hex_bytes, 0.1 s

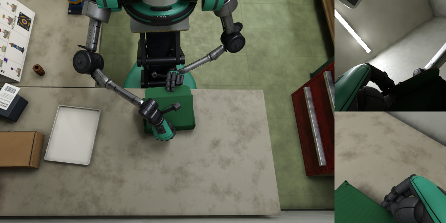R 50 1049 293, 27 88 38, 26 31 -91, 0, tips 16 59 118, 25 51 125, 5 50 125, -10 44 54, -22 43 49. L 41 959 433, -9 -26 -96, -2 96 -26, 0, tips 15 -48 121, 23 -60 125, 5 -62 124, -10 -43 56, -22 -42 51. Base. Camera 1111, 3 94 34, 100 -3 0

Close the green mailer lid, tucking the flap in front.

8017E480B800800800FFF80080080080080080080080080080B7F78207FB7F381C8028147F8800800800FFF800800800800800800800800800800800800800800800800800800
